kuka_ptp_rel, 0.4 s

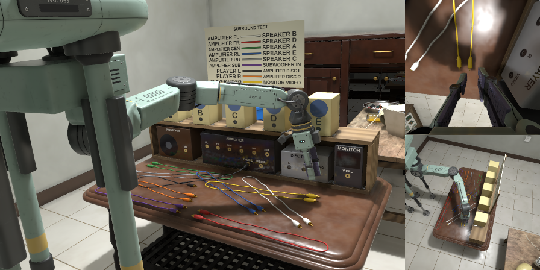R joints -5 95 101 73 -103 -70 22, 755 -372 84, 0 -21 -98, 100 3 -1, 23. Torso joints 388. Base. Camera -380 -588 562, 85 45 -28, 45 -89 -8

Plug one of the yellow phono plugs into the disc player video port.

PTP_REL {A1 0.51, A2 -0.49, A3 0.14, A4 0.01, A5 0.69, A6 0.60, A7 -0.34}
